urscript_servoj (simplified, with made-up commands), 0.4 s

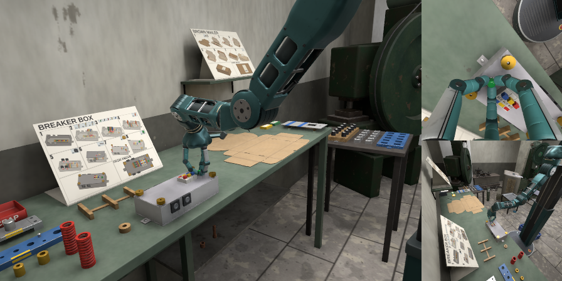R joints -6 32 62 -38 -79 -109, 584 -11 76, 0 0 -100, -47 88 -1, 9, tips 0 -14 152, 11 7 151, -10 6 152. Torso joints 823. Base. Camera -164 500 433, 77 -58 -27, -62 -79 -6
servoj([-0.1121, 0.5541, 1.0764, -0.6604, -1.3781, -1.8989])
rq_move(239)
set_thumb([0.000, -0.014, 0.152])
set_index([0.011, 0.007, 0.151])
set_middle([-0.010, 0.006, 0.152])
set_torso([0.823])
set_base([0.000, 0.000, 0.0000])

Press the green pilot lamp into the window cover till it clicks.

servoj([-0.1131, 0.5564, 1.0731, -0.6591, -1.3834, -1.9009])
rq_move(228)
set_thumb([0.000, -0.018, 0.152])
set_index([0.014, 0.008, 0.150])
set_middle([-0.012, 0.008, 0.152])
set_base([0.000, 0.000, 0.0001])
